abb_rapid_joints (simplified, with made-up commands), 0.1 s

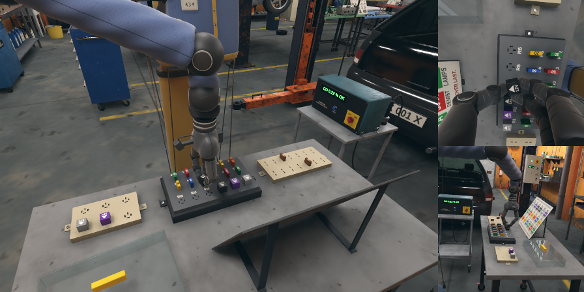R joints 96 38 -114 105 -70 1 -22, 724 -213 114, -3 0 -100, -100 3 3, 11, tips 0 -17 175, 15 23 178, -15 11 175. Torso joints 835. Base. Camera 1257 -403 620, -75 33 -57, 40 92 0
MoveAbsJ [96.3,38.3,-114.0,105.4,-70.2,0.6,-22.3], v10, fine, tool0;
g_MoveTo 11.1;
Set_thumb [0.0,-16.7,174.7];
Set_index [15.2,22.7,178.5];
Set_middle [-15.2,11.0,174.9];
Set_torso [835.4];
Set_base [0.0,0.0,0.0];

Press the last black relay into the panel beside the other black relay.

MoveAbsJ [95.2,37.5,-113.9,104.6,-69.4,-0.2,-22.2], v150, fine, tool0;
g_MoveTo 0.0;
Set_thumb [0.0,3.3,165.7];
Set_index [15.2,-3.8,167.0];
Set_middle [-15.2,8.7,174.1];
